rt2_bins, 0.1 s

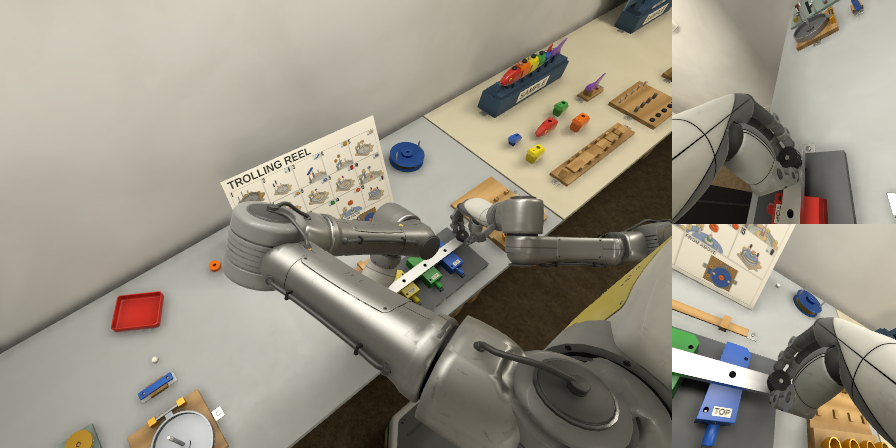R 436 -198 73, 0 1 -100, 96 -29 -1, 24, tips 15 29 134, 26 69 135, 6 69 135, -11 46 60. L 432 141 73, -1 -1 -100, 46 -89 0, 24, tips 15 -27 134, 25 -68 135, 6 -67 135, -11 -47 60. Base. Camera 157 421 952, 47 -35 -81, -60 -80 -1

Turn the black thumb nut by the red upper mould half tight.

0 128 128 128 128 128 128 194 128 126 128 128 128 128 128 128 128 128 128 128 128 128 128 128 127 127 195 128 129 127 128 128 128 128 128 128 128 128 128 128 128 128
